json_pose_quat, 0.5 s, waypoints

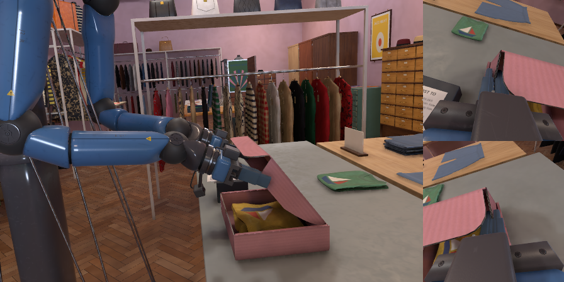R 487 -179 189, 91 -6 -41, -9 -99 -6, 2. L 491 87 189, 91 3 -42, 6 -100 5, 6. Base. Camera 325 -892 430, 6 98 -19, 99 -8 -7
{"right": {"position": [0.487, -0.179, 0.189], "rotation": [0.000, 0.838, -0.054, 0.543], "gripper": 0.002}, "left": {"position": [0.491, 0.087, 0.189], "rotation": [0.007, 0.842, 0.038, 0.537], "gripper": 0.006}, "base": [0.000, 0.000, 0.000]}

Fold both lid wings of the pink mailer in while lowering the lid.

{"right": {"position": [0.475, -0.178, 0.173], "rotation": [0.004, 0.812, -0.049, 0.582], "gripper": 0.000}, "left": {"position": [0.480, 0.087, 0.171], "rotation": [0.010, 0.816, 0.036, 0.577], "gripper": 0.000}}
